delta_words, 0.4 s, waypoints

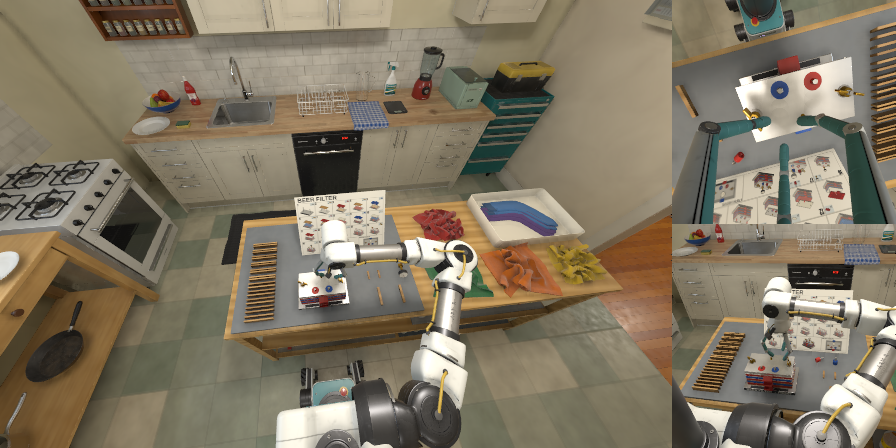R -27 856 402, -7 100 5, -78 -9 61, 46, tips 0 -29 199, 25 15 199, -25 15 199. Base. Camera 1008, 0 80 61, 100 0 0

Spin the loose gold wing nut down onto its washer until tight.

R right 21 down 1 away 13 ccw 9 open 1i500500500m500500500 B500500500
